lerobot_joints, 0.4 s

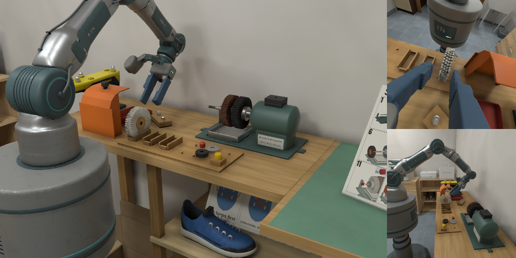R joints -13 50 81 4 94 6, 487 125 117, -71 -9 -70, -11 99 -1, 41. Torso joints 161. Base. Camera -480 -954 569, 70 62 -37, 65 -76 -3
{"j1.pos": -13.0, "j2.pos": 50.0, "j3.pos": 80.9, "j4.pos": 4.4, "j5.pos": 94.0, "j6.pos": 5.7, "grip.pos": 45, "t1.pos": 161.2, "forward.pos": 0.0, "left.pos": 0.0, "turn_left.pos": 0.0}

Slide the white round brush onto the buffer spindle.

{"j1.pos": -12.8, "j2.pos": 49.9, "j3.pos": 82.0, "j4.pos": 4.9, "j5.pos": 93.0, "j6.pos": 5.6, "grip.pos": 45, "t1.pos": 161.2, "forward.pos": 0.2, "left.pos": 0.0, "turn_left.pos": 0.0}
